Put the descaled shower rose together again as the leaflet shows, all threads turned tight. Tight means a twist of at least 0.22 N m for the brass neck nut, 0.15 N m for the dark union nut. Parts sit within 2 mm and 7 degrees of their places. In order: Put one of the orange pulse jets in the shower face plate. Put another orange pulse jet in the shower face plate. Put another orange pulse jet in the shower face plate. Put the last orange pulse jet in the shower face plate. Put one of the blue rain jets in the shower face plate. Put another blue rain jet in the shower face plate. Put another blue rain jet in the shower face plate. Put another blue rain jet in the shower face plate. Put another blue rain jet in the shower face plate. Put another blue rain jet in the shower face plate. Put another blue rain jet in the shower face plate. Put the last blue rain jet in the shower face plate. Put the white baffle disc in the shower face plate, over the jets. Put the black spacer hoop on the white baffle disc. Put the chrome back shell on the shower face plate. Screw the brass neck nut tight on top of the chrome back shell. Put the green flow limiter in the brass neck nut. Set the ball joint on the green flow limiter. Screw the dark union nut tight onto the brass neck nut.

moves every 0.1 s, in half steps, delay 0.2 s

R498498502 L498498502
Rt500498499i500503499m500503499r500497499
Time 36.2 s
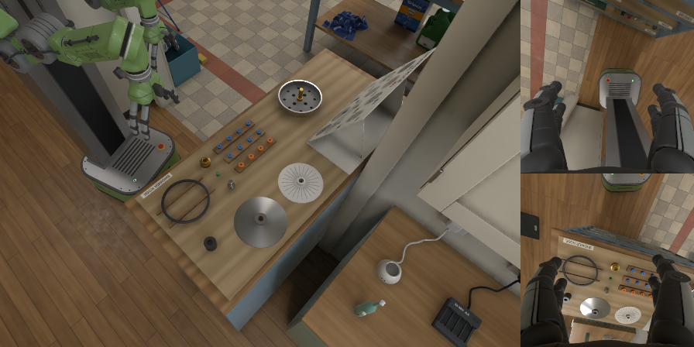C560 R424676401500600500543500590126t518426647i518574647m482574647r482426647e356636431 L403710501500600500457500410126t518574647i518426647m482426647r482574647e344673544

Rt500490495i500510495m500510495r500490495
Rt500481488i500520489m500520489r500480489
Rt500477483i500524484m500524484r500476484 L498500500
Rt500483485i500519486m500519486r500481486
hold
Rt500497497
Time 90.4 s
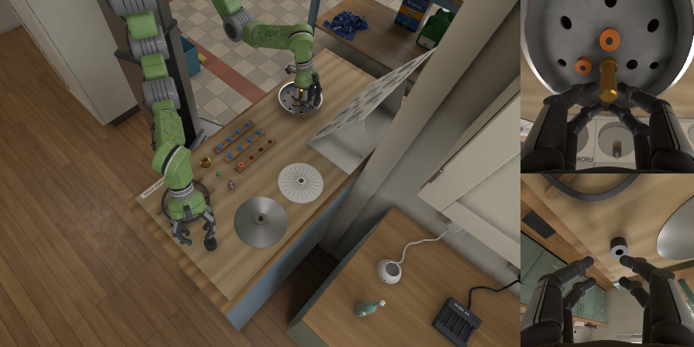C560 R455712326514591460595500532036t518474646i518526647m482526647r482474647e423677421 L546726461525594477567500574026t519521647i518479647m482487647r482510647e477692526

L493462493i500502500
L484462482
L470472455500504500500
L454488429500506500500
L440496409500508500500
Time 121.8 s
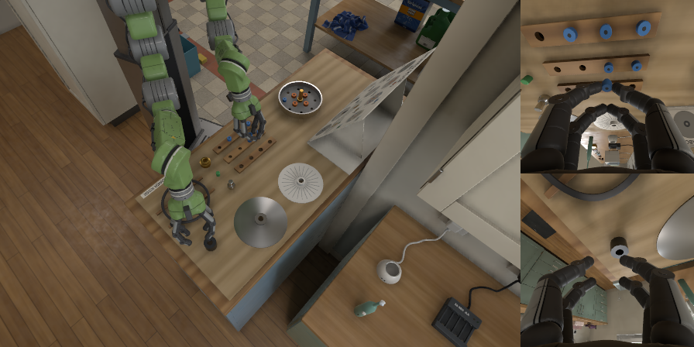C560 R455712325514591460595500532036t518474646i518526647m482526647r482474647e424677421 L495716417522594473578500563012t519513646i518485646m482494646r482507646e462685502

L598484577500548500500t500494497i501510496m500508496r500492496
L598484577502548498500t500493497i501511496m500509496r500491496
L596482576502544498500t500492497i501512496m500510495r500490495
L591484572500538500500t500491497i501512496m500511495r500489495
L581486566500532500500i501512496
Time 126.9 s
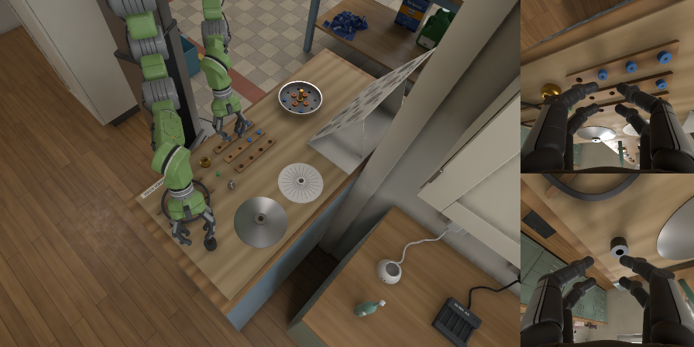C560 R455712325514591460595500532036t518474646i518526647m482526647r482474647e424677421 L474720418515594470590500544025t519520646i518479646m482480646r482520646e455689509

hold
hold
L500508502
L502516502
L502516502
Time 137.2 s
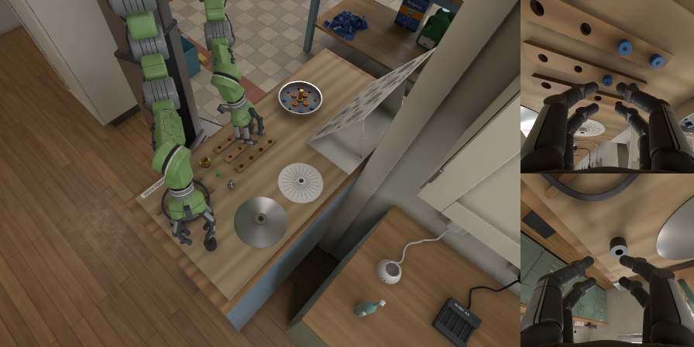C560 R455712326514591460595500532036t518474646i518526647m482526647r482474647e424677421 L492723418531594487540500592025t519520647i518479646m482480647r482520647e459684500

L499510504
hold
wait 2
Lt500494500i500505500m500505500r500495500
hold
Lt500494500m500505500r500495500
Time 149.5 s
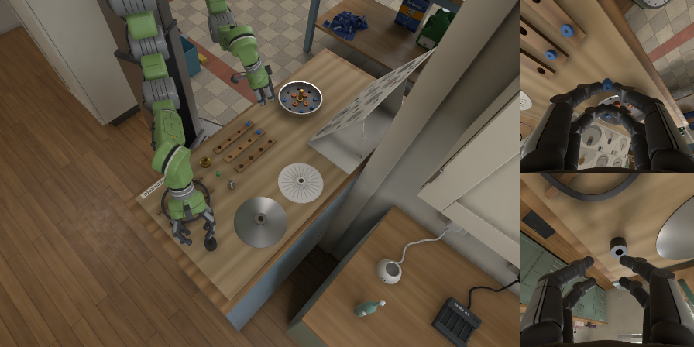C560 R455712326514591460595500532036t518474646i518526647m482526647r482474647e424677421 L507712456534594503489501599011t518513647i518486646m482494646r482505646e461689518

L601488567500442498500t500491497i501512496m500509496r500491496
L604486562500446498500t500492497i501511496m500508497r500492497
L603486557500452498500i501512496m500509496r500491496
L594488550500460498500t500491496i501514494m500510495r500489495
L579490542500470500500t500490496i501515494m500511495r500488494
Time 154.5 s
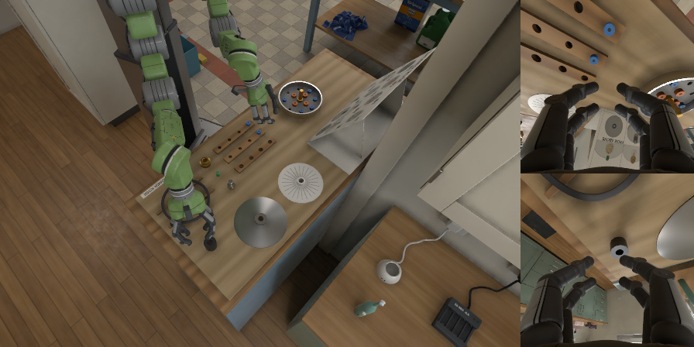C560 R455712326514591460595500532036t518474646i518526647m482526647r482474647e424677421 L504713431534594491529499596025t518521646i518480647m482480647r482520646e464684506

L491544493498510500500
L498528502498506500500
hold
L499500504
hold
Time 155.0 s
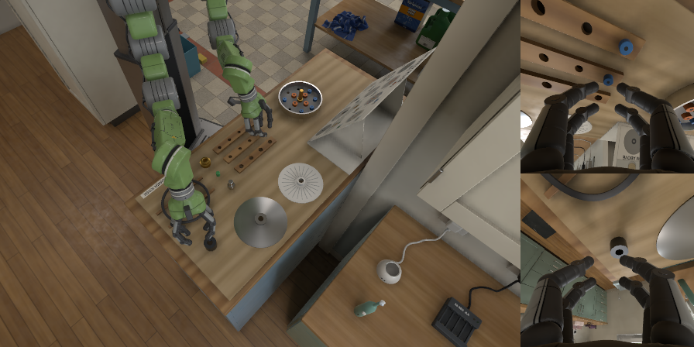C560 R455712326514591460595500532036t518474646i518526647m482526647r482474647e424677421 L501723427532594487540500592025t518521646i518480647m482480647r482520646e462687507

L500500502
L499508504
L499518504
L499518504
L500510502
hold
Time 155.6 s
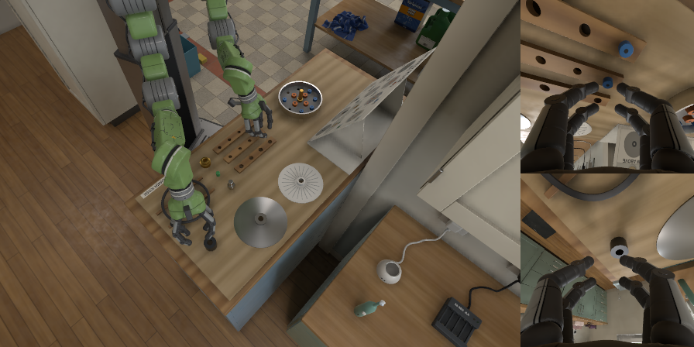C560 R455712326514591460595500532036t518474646i518526647m482526647r482474647e423677421 L501725427532594487540500592025t518521646i518480647m482480647r482520646e462688507

hold
L499500504t500498500i500502500m500503500r500498500
Lt500496500i500504500m500505500r500496500
Li500505500m500505500
Lt500496500m500505500r500496500
Lt500496500i500505500m500505500r500496500
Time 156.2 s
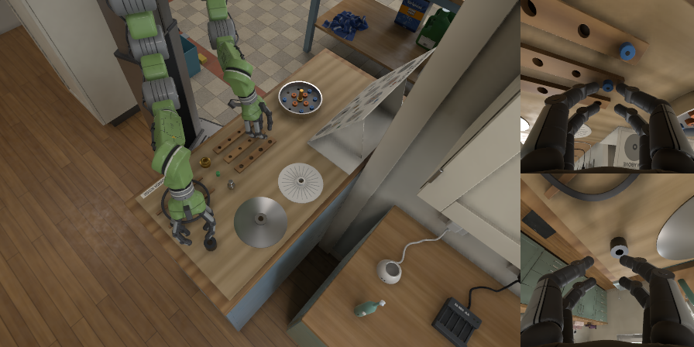C560 R455712326514591460595500532036t518474646i518526647m482526647r482474647e424677421 L501726427532594486539500592022t518519646i518481646m482482647r482518646e462688508

L499502504t500496500i500505500m500505500r500496500
Lt500496500m500505500r500496500
Lt500501500i500499500m500505500r500496500
Lm500505500r500496500
Lm500505500r500496500
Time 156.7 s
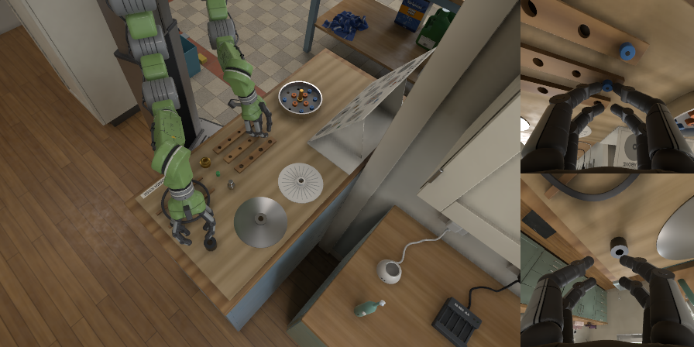C560 R455712326514591460595500532036t518474646i518526647m482526647r482474647e424677421 L501726427532594486540500592013t518514647i518485647m482489647r482513646e462688508

L499500504r500496500
L499496504r500495500
L500494502t500499500i500502500m500503499r500498499
L500490502t500495499i500507498m500508496r500494497
L500486502t500493498i500510497m500511495r500491496
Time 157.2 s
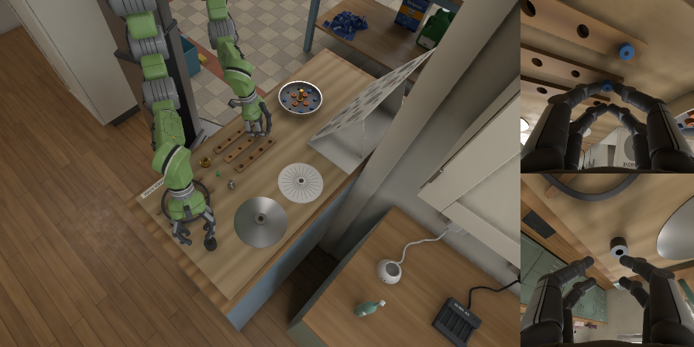C560 R455712326514591460595500532036t518474646i518526647m482526647r482474647e424677421 L501726427532594486539500592015t518515646i518484647m482494647r482508647e462688508

L498482502t500496499i500506498m500507497r500494498
L498478502m500507497
L499476504500498500500
L508472511500492500500
L519468521500482500500
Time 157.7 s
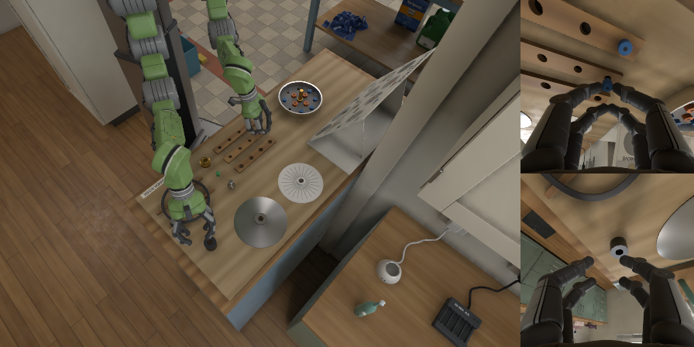C560 R455712326514591460595500532036t518474646i518526647m482526647r482474647e424677421 L501723427532594486540500592012t518514647i518486646m482495647r482508647e462687507

L535472539500464500500
L549478555500444500500
L556482563500430500500t500496498i500506498m500508497r500493497
L555482565500422500500t500495498i500507497m500509496r500492496
L555482565502418500500t500494498i500508497m500510496r500491496
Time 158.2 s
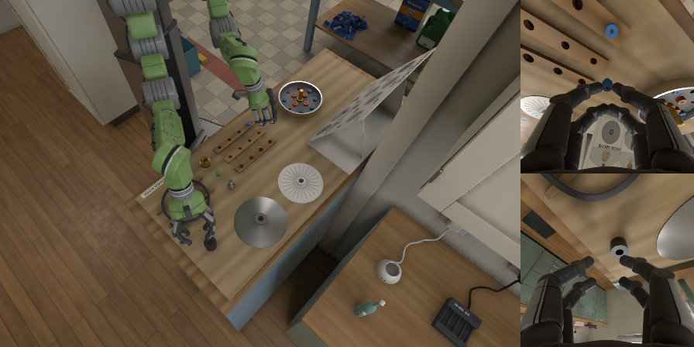C560 R455712326514591460595500532036t518474646i518526647m482526647r482474647e424677421 L508716435534594494515500599012t518514647i518486646m482495647r482508647e464685507

L553480564502418500500t500493497i500510496m500512494r500489495
L551482564500424500500t500492497i500511496m500513494r500488495
L550482562500432498500t500493497i500510496m500511494r500490495
L543484553502450498500t500494498i500508497m500510495r500491496
L532486541502470500500t500497499i500505499m500506498r500494498
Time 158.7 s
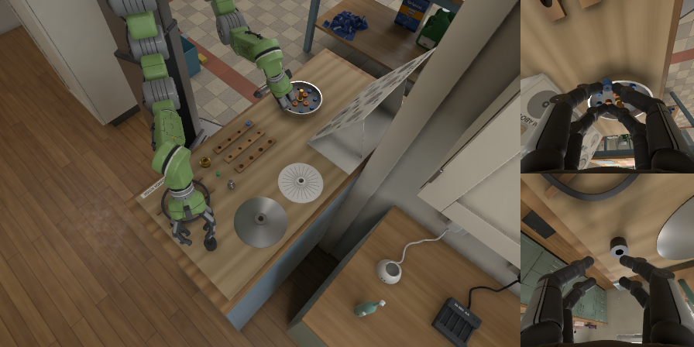C560 R455712325514591460595500532036t518474646i518526647m482526647r482474647e423677421 L522712452529594518446500584011t518513646i518486646m482496647r482507646e472679506

Re500502498 L517494525500486500500e509474507
Lm500507497
hold
L498498502
hold
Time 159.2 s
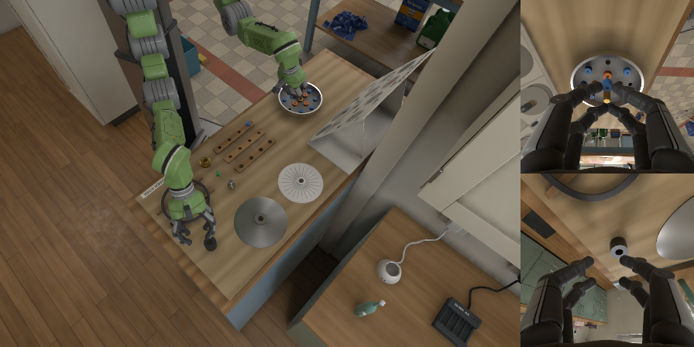C560 R455712326514591460595500532036t518474646i518526647m482526647r482474647e423677421 L530709460523594525426500567012t518514646i518486647m482496647r482508647e476672508

Re503512492 L499502504
L499520504
L499542504
L500554502e497530504
L499562504e497528508
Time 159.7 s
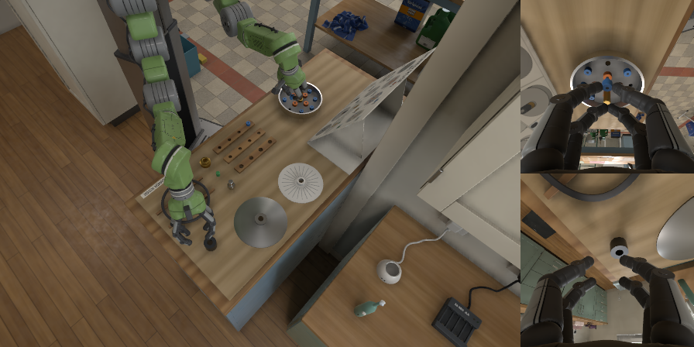C560 R455712326514591460595500532036t518474646i518526647m482526647r482474647e424679421 L529711460523594525426500567012t518514646i518486647m482496647r482508647e476674508

Re500494500 L497552504e497524506
Re500490500 L497536504i500506498e500520502
L498516502
hold
hold
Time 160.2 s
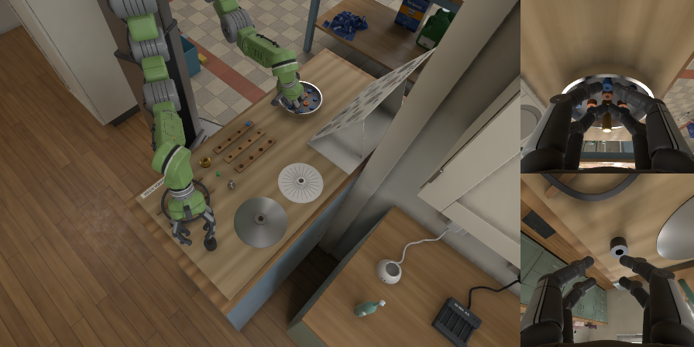C560 R455712326514591460595500532036t518474646i518526647m482526647r482474647e424678421 L530725460523594526426500567012t518514646i518486647m482496647r482508647e476681509

hold
L499500504t500498500i500503499m500503499r500497499
Lt500501500i500501500m500501500r500499500
L499500504i500499500m500499500r500501500
Lt500501500i500498500m500498500r500502500
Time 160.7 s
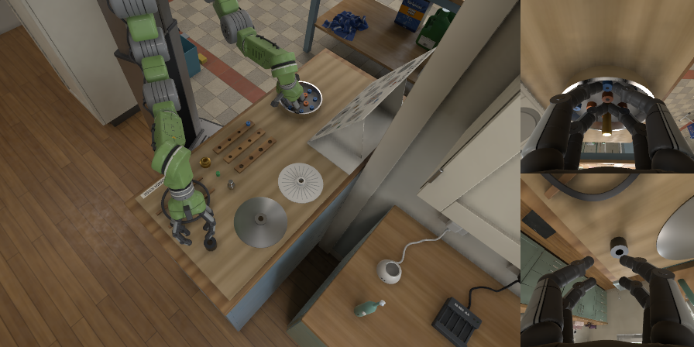C560 R455712326514591460595500532036t518474646i518526647m482526647r482474647e424678421 L530725460523594525426500568012t518514647i518486647m482496647r482508647e475681510

Lt500502500i500497500r500502500
Lt500503500i500497500m500497500r500503500
Lt500507500i500493500m500489500r500511500
Lt500505500i500496500m500486500
L498486502t500501500i500498500
